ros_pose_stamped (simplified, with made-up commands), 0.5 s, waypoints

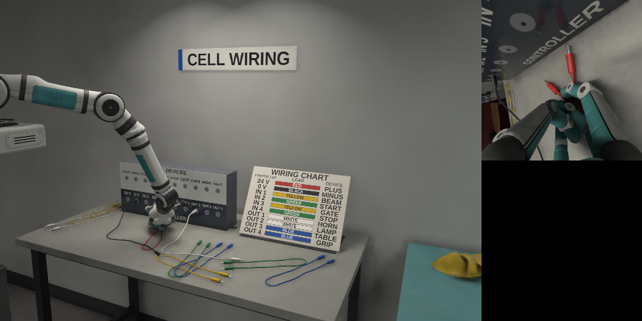R 619 -197 13, 46 54 -70, -82 -5 -57, 21, tips 0 28 98, 12 -6 145, -7 -11 122, -10 10 145, -26 -8 109. Base. Camera -720 -1227 643, 89 42 -20, 43 -90 1
pose: {position: {x: 0.6189, y: -0.1968, z: 0.0134}, orientation: {x: -0.723, y: 0.574, z: -0.016, w: 0.384}}
gripper: {position: 0.0208}
thumb: {thumb_x: 0.0000, thumb_y: 0.0284, thumb_z: 0.0983}
index: {index_x: 0.0123, index_y: -0.0057, index_z: 0.1446}
middle: {middle_x: -0.0071, middle_y: -0.0109, middle_z: 0.1218}
ring: {ring_x: -0.0096, ring_y: 0.0098, ring_z: 0.1449}
little: {little_x: -0.0256, little_y: -0.0083, little_z: 0.1085}
base: {forward: 0.0000, left: 0.0000, turn_left: 0.000}

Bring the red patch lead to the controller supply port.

pose: {position: {x: 0.6187, y: -0.1959, z: 0.0103}, orientation: {x: -0.724, y: 0.574, z: -0.016, w: 0.382}}
gripper: {position: 0.0237}
thumb: {thumb_x: 0.0000, thumb_y: 0.0276, thumb_z: 0.0999}
index: {index_x: 0.0127, index_y: -0.0075, index_z: 0.1460}
middle: {middle_x: -0.0093, middle_y: -0.0131, middle_z: 0.1183}
ring: {ring_x: -0.0123, ring_y: 0.0105, ring_z: 0.1474}
little: {little_x: -0.0257, little_y: -0.0083, little_z: 0.1085}
